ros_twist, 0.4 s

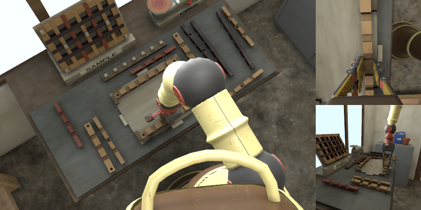R 421 159 55, 0 0 -100, -91 -41 0, 23. Camera 73 235 1479, 28 -3 -96, -15 -99 -1

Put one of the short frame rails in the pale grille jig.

twist: {linear: {x: 0.000, y: 0.000, z: 0.000}, angular: {x: 0.00, y: 0.00, z: 0.00}}
gripper: {position: 0.033}
